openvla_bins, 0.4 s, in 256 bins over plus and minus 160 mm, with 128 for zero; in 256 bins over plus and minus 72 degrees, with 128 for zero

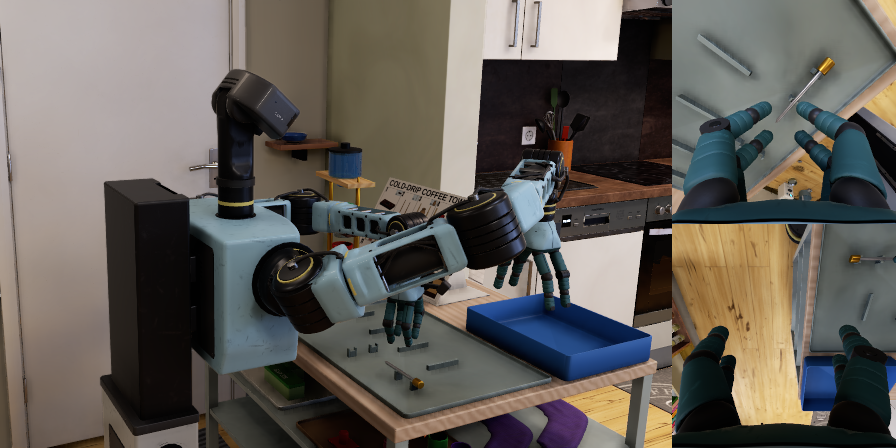R 349 119 1429, -3 97 23, -50 -21 84, 112, tips 19 -66 131, 19 66 131, -19 66 131, -19 -66 131. L 137 226 1628, -3 97 24, -39 21 -90, 25, tips 19 20 131, 19 -20 131, -19 -21 131, -19 20 131. Base. Camera 1509, 3 -97 -23

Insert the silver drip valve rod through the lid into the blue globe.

128 128 128 128 128 128 255 128 128 128 128 128 128 128 128 128 128 128 128 137 141 103 128 165 137 57 128 128 128 128 128 128 128 128 128 128 128 128 128 128 128
